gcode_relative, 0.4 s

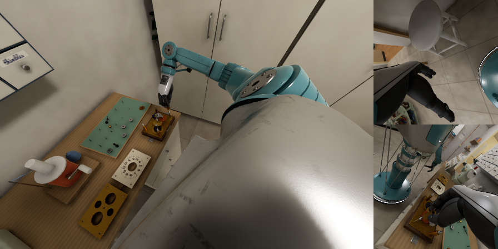R 428 -367 904, 0 5 -100, -16 99 4, 5, tips 15 35 124, 24 55 125, 6 54 125. L 103 306 611, -63 -10 -77, -52 -69 51, 96, tips 15 12 123, 21 -106 124, 4 -106 125. Base. Camera 104 -59 1362, 31 -46 -83, -83 -56 0

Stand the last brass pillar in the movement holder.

T1 G91 G1 X-0.4 Y0.0 Z-2.7 A-0.3 B0.1 C0.0 S0.0
